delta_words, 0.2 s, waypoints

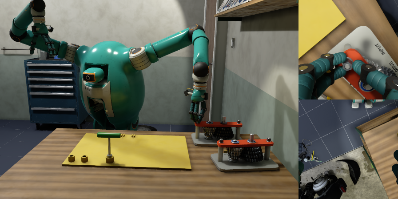R -562 106 1424, 0 100 0, 90 0 -44, 126, tips 0 -75 146, 12 74 147, -12 74 147. L 234 397 1206, 0 100 0, 70 0 71, 8, tips 0 14 146, 12 -11 147, -12 -10 147. Base. Camera 507, 0 24 97, 100 -1 0

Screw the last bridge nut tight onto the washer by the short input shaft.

R right 0 L away 1 ccw 11 close 3t500500500i500506500m500501500 B500500500
